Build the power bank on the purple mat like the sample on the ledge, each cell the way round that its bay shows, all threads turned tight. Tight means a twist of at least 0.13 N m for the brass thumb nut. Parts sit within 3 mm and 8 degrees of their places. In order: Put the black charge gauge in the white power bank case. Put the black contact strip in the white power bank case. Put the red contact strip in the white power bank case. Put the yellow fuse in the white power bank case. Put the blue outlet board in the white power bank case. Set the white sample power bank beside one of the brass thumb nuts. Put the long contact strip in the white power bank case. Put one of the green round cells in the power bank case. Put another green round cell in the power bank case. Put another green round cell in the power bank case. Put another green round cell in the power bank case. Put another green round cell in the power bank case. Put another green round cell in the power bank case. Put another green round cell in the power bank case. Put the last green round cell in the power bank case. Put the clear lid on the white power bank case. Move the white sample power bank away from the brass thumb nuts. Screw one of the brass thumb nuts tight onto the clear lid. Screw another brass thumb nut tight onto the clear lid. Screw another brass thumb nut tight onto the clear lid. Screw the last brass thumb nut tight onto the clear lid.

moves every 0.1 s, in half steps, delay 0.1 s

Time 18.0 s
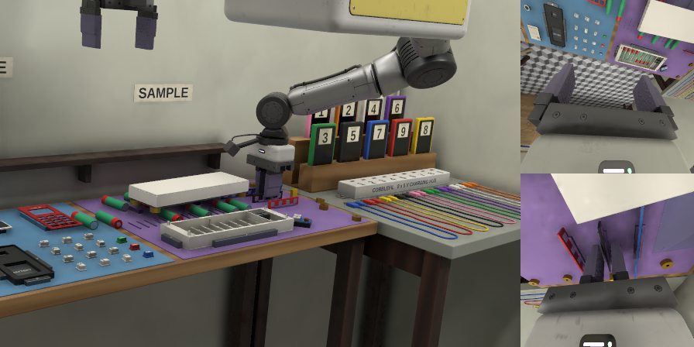C513 R514600632500600500432500573012e585519614 L445523551500600500568500573094e398489485

hold
hold
hold
R499486503
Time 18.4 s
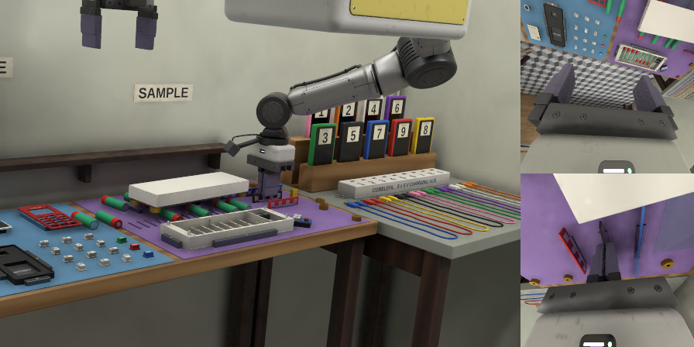C513 R514600631500600500432500574002e585519613 L445523550500600500568500573094e398489485

R498472496
R501460471
R505460435
R510472402
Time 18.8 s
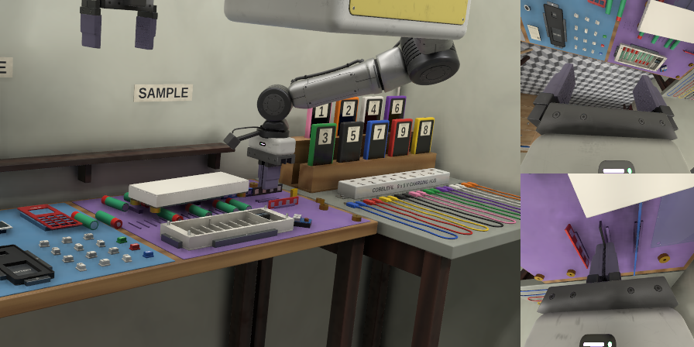C513 R514595629500600500432500573002e588516614 L445523551500600500568500573094e398489485

R508486383
R501496377
R489500378
R467500388
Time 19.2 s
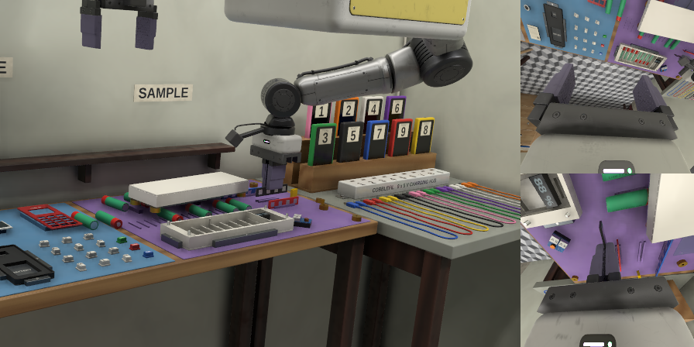C513 R515591606500600501432500573002e592518612 L445523551500600500568500573094e398489485

R446500401
R433500426
R433502446e430538484
R443506464500502500500
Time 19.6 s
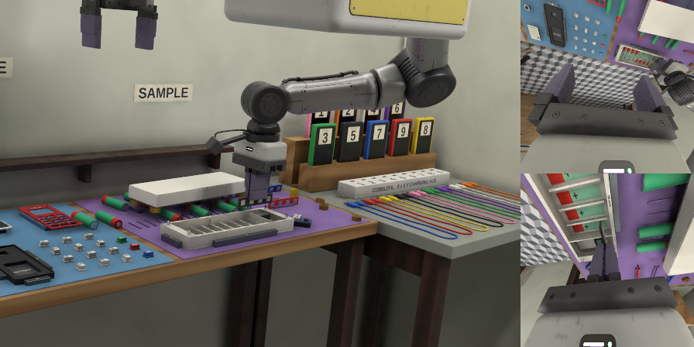C513 R505591585500600500432500574002e582528607 L445523550500600500568500573094e398489485

R457508475
R474508485
R488508492
hold
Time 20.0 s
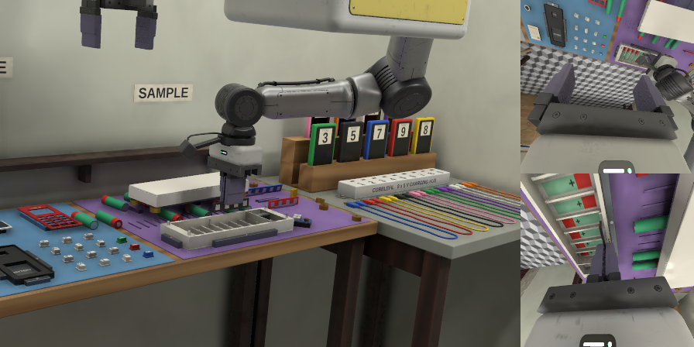C513 R496592579500600500433500574002e572533604 L445523550500600500568500573094e398489485

R500502500
R500502500
hold
hold
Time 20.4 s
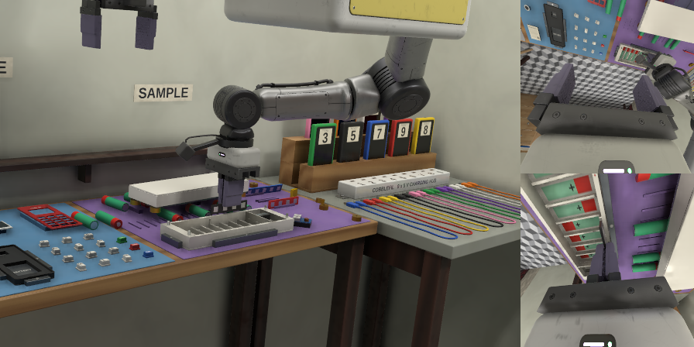C513 R495593578500600500433500574002e571534604 L445523551500600500568500573094e398489485

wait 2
R501504497
R501506497
R501506497
R500506500
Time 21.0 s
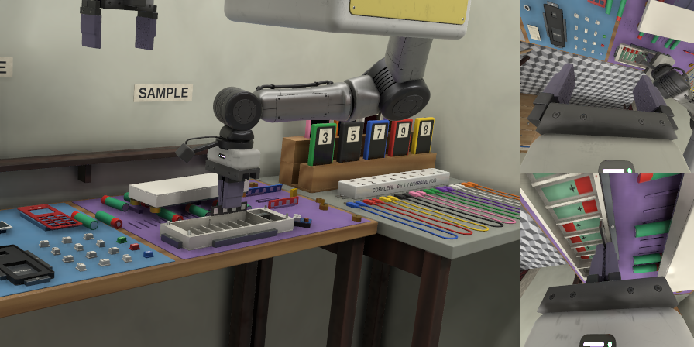C513 R495594578500600500433500574002e571534604 L445523551500600500568500573094e398489485

R501504502
R503504501
R503506501
R500508500
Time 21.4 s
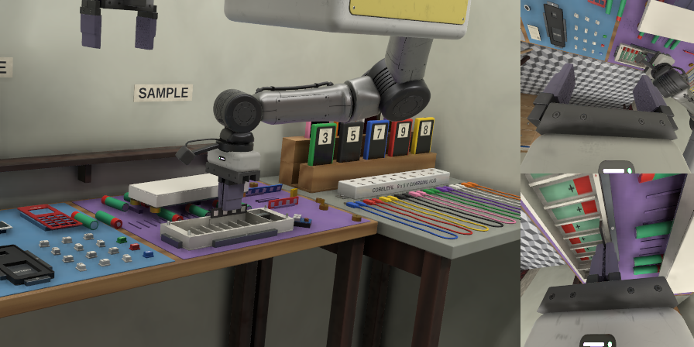C513 R495595578500600500433500574002e571534603 L445523551500600500568500573094e398489485

R498510501
R498510501
R498510501
hold
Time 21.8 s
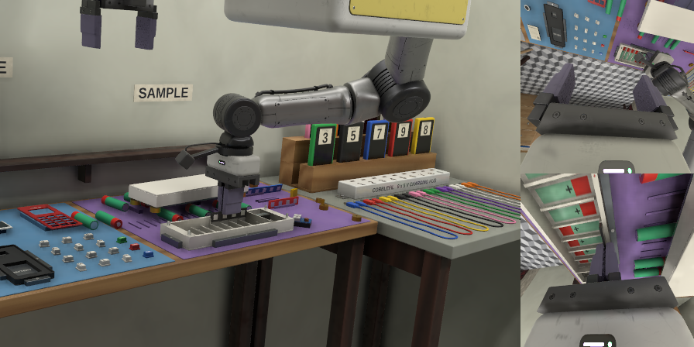C513 R495597578500600500433500574002e571535603 L445523551500600500568500573094e398489485

R500502500
hold
hold
R500502500500500500510
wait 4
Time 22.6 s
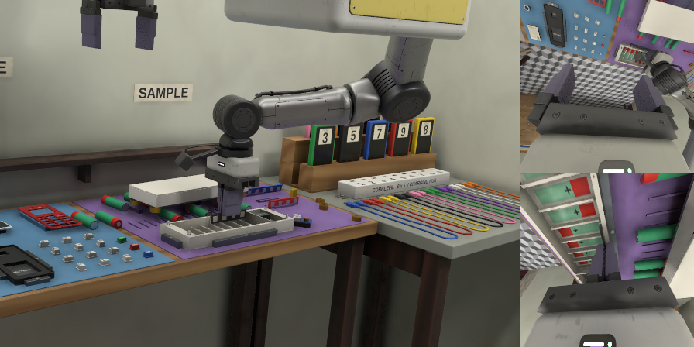C513 R495598578500600500433500574002e571535603 L445523551500600500568500573094e398489485

hold
R498496501
R499482503
R510468518500500500504
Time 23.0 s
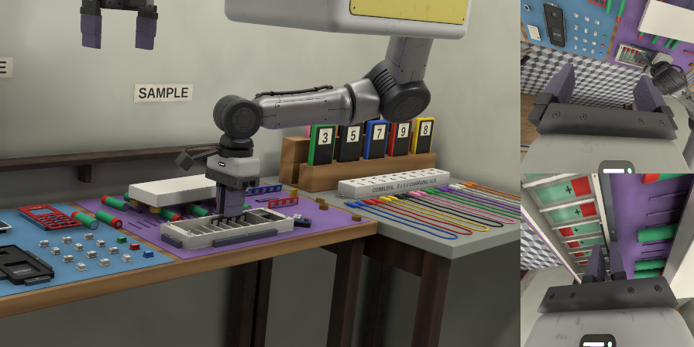C513 R495597578500600500433500574012e571535603 L445523550500600500568500573094e398489485

R528462545
R547468573
R560480594
R563492601
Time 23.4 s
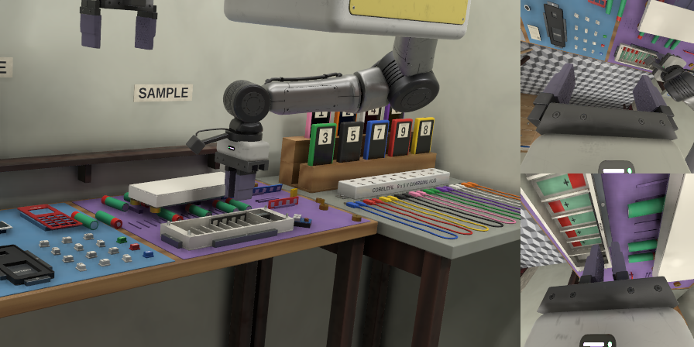C513 R500590587500600500433500574016e578528608 L445523550500600500568500573094e398489485

R563498601
R558500595
R554500584
R543500569
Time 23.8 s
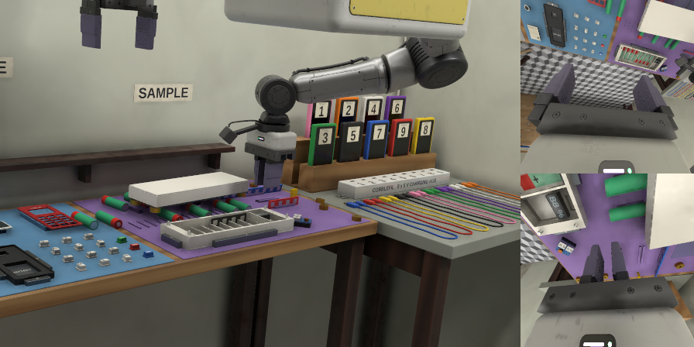C513 R514589608500600500433500574016e591517613 L445523551500600500568500573094e398489485

R533500551
R522500536
R513500520
R507500510
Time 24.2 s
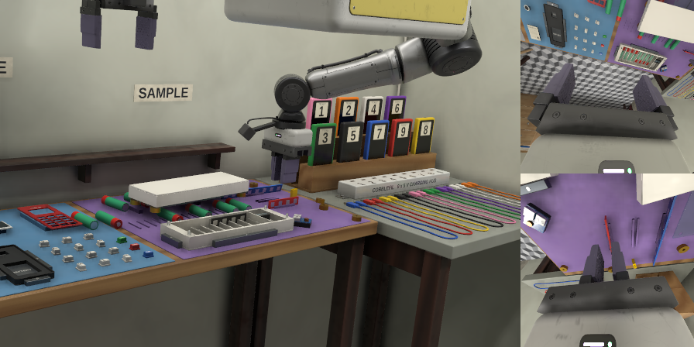C513 R522589620500600500433500574016e597511614 L445523551500600500568500573094e398489485

hold
R501500502
hold
hold
R500516500
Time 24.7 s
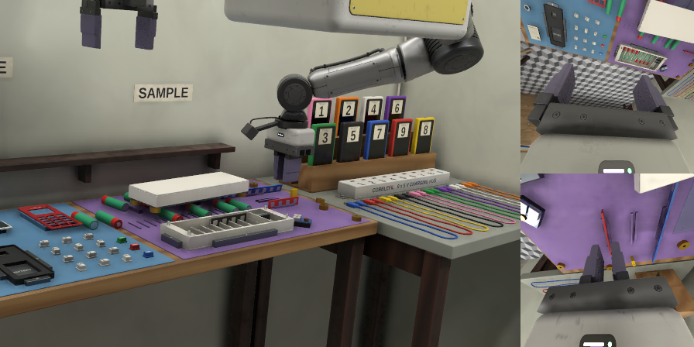C513 R522589622500600500433500574016e597510614 L445523551500600500568500573094e398489485

R500532500
R499544498
R499546498
R500536500
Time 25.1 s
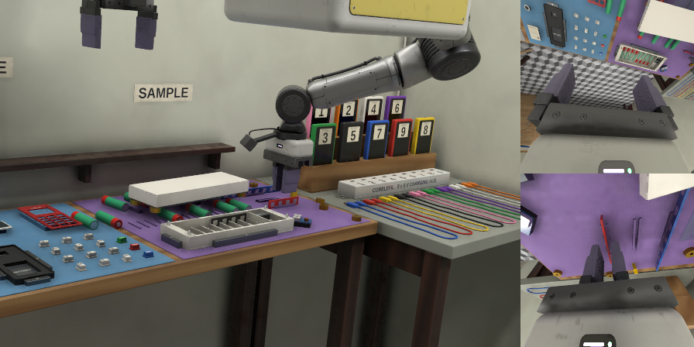C513 R522596622500600500433500574016e596513613 L445523550500600500568500573094e398489485

R500520500
R501506502500502500500
R500502500
hold
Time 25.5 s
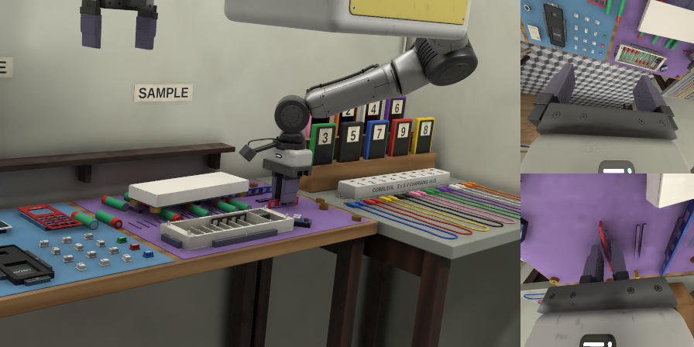C513 R522600622500600500433500575016e594516612 L445523551500600500568500573094e398489485

R500500500500500500484
R500500500
hold
hold
hold
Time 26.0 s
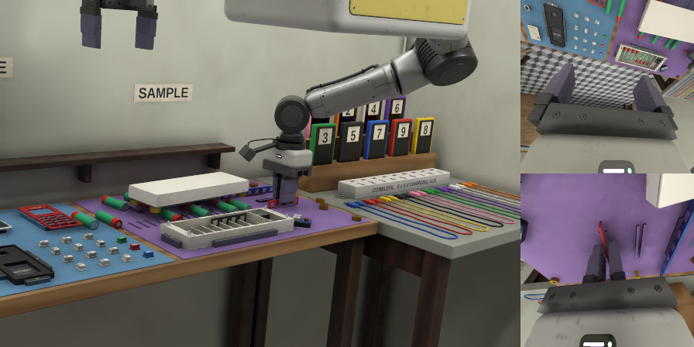C513 R522600622500600500433500575010e594516612 L445523551500600500568500573094e398489485

hold
hold
hold
R500484500
R495468493
